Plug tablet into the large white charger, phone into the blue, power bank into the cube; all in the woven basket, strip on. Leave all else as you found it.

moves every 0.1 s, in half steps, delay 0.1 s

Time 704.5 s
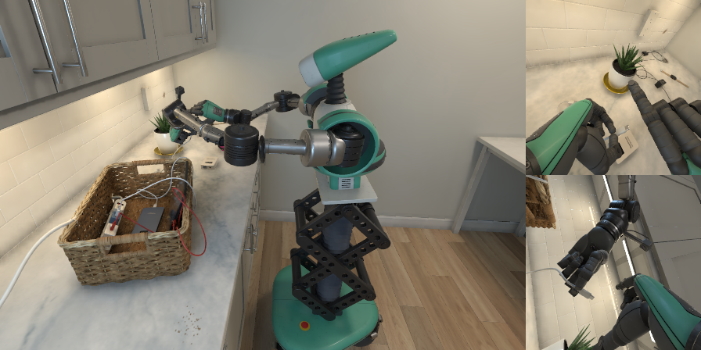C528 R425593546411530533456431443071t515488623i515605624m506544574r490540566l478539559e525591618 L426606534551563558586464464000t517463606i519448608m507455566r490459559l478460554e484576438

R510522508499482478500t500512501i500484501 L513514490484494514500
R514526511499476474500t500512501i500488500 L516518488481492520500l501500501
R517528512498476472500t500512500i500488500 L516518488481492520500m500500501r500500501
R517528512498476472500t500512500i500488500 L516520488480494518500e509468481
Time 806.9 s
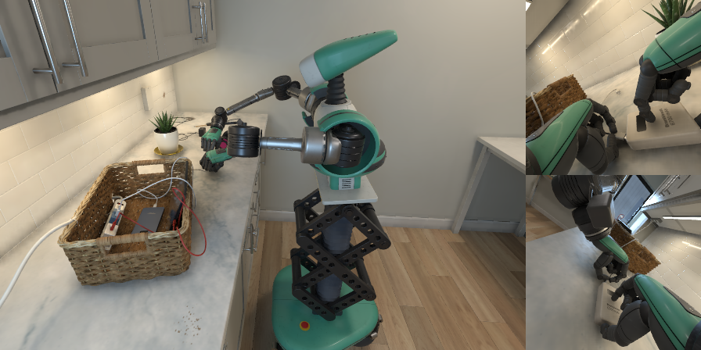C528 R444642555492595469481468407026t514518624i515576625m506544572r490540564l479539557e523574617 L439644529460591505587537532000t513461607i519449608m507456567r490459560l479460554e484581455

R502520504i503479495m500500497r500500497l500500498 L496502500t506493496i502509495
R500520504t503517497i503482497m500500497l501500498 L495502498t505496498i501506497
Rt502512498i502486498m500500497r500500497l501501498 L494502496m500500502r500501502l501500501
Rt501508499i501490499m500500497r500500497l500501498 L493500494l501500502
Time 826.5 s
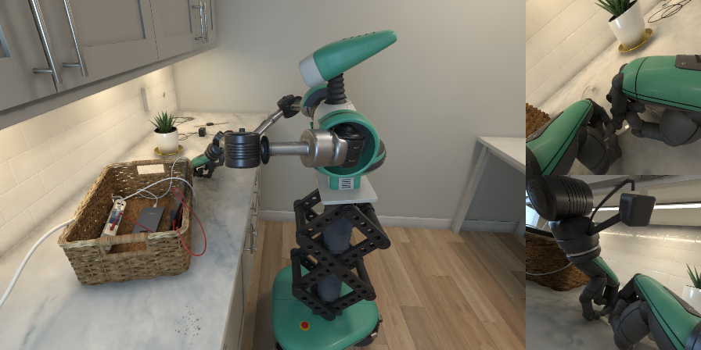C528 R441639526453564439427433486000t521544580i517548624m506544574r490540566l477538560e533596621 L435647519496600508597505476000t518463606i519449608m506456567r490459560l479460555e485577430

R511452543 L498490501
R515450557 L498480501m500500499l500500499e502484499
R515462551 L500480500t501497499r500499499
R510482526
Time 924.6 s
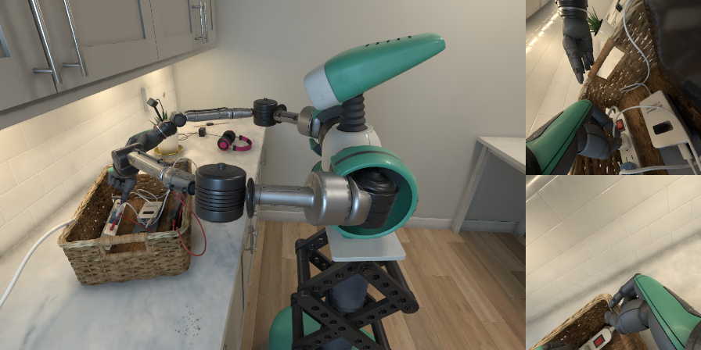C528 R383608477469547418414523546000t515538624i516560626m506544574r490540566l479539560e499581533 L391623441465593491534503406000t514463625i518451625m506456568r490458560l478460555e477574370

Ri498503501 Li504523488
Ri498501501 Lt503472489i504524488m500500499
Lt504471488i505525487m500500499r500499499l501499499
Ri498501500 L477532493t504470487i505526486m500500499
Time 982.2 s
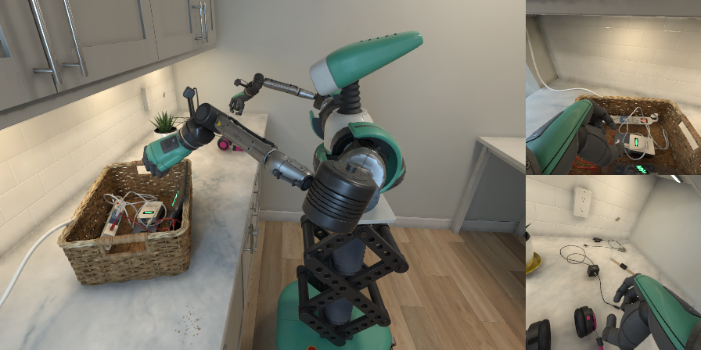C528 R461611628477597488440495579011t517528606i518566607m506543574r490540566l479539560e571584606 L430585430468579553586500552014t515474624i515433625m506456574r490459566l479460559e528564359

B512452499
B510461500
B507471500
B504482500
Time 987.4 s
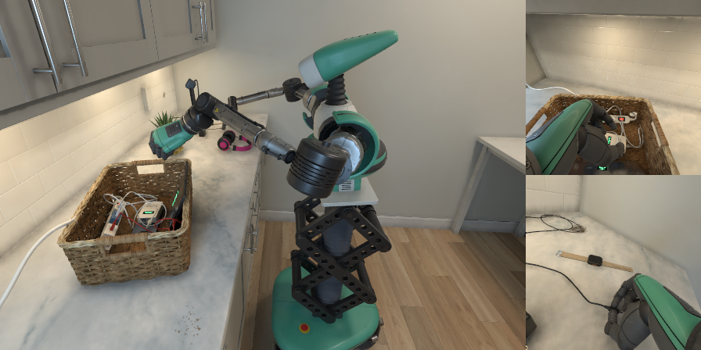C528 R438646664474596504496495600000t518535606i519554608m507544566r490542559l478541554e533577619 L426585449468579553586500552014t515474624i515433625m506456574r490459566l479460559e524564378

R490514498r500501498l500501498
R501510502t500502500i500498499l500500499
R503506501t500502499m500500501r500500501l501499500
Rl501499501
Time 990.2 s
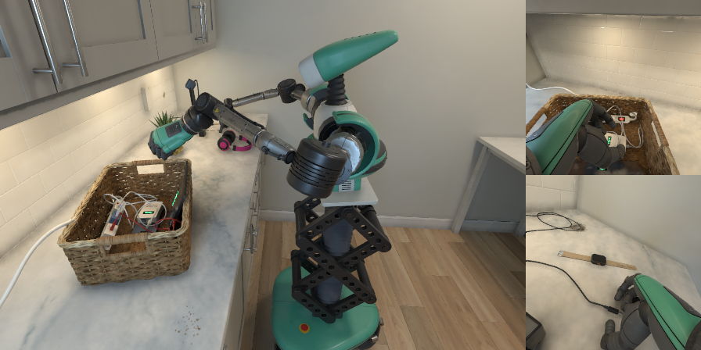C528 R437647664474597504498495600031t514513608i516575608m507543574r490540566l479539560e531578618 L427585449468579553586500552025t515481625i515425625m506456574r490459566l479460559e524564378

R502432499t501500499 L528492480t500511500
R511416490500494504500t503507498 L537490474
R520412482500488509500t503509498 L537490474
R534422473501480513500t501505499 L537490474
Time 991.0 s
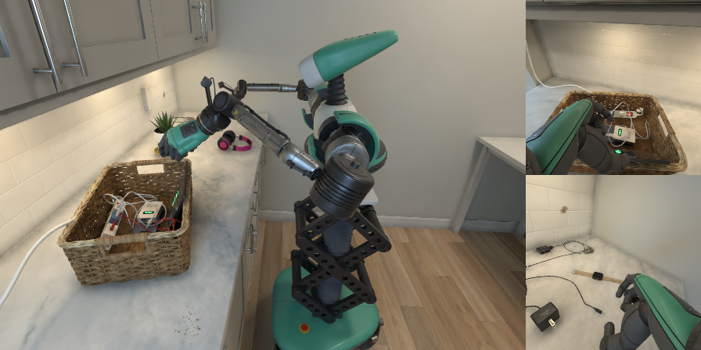C528 R447618654460592497475493597029t516517607i516577608m507543574r490540566l479539560e559579626 L441582439468579553586500552042t515492625i515414625m506456574r490459566l479460559e538572372

R545448459499470518500 L535490475
R545448459499470518500 L535492475
R545448459499470518500e569546488 L535490475
R545448459499470516500 L535492475
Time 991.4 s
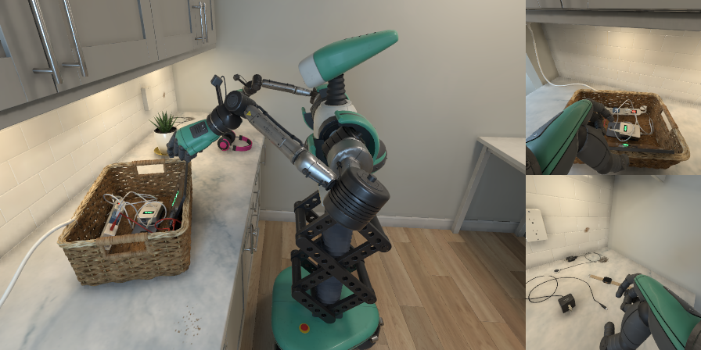C528 R456607645450586487456488589029t516517607i516577608m507543574r490540566l479539560e575588625 L448580433468579553586500552042t515492625i515414625m506456574r490459566l479460559e545577370

R542452463500470515500 L531492477
R527470477500480509500 L519496484
L506498495
hold
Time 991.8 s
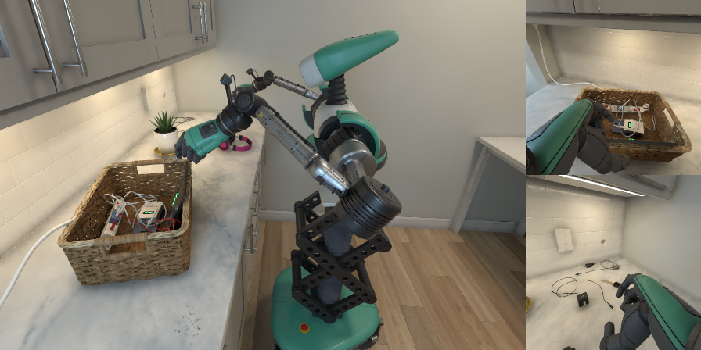C528 R462599639446582480445485582029t516517607i516577608m507543574r490540566l479539560e582593622 L453579430468579553586500552042t515492625i515414625m506456574r490459566l479460559e548580369

hold
hold
hold
L501498497
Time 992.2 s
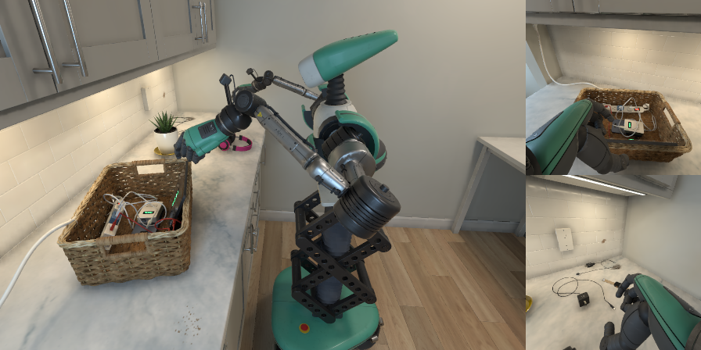C528 R462600639447582479445485582029t516517607i516577608m507543574r490540566l479539560e582593622 L453579430468579553586500551042t515492625i515414625m506456574r490459566l479460559e548580369

R502500499
hold
R500500500
hold
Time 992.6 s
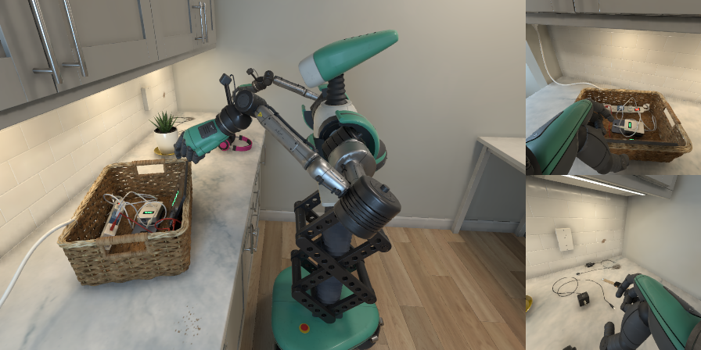C528 R462600639447582479445485582029t516517607i516577608m507543574r490540566l479539560e582593622 L453579430468579553586500551042t515492625i515414625m506456574r490459566l479460559e549580369

hold
hold
hold
hold
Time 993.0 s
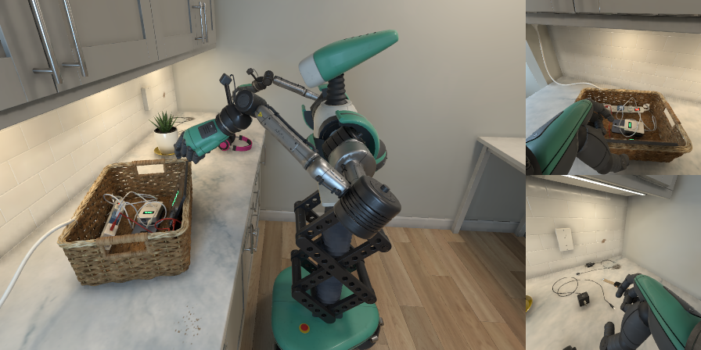C528 R462600639447582479445485582029t516517607i516577608m507543574r490540566l479539560e582593622 L453579430468579553586500551042t515492625i515414625m506456574r490459566l479460559e549580369

hold
hold
hold
hold
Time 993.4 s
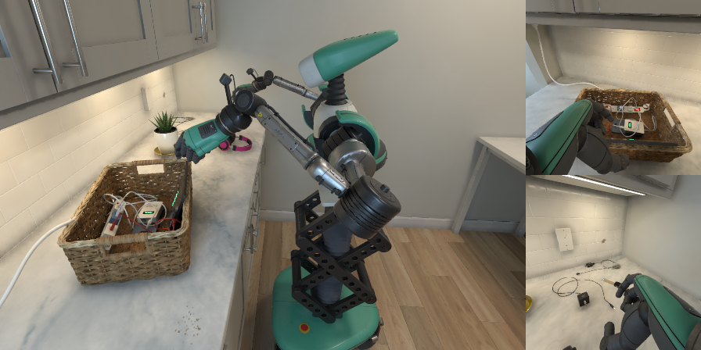C528 R462600639447582479445485582029t516517607i516577608m507543574r490540566l479539560e582593622 L453579430468579553586500551042t515492625i515414625m506456574r490459566l479460559e549580369

hold
hold
hold
hold
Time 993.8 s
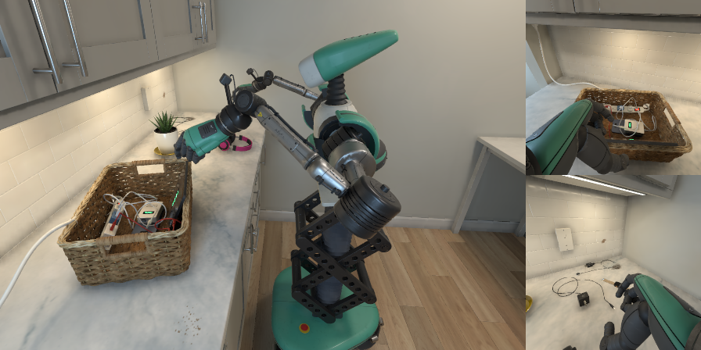C528 R462600639447582479445485582029t516517607i516577608m507543574r490540566l479539560e582593622 L453579430468579553586500551042t515492625i515414625m506456574r490459566l479460559e549580369

hold
hold
hold
hold
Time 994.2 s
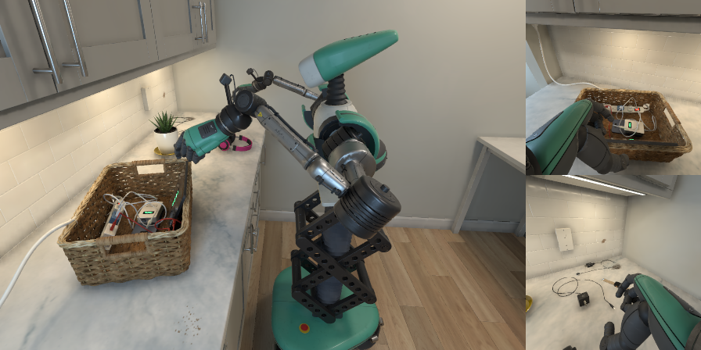C528 R462600639447582479445485582029t516517607i516577608m507543574r490540566l479539560e582593622 L453579430468579553586500551042t515492625i515414625m506456574r490459566l479460559e549580369

done
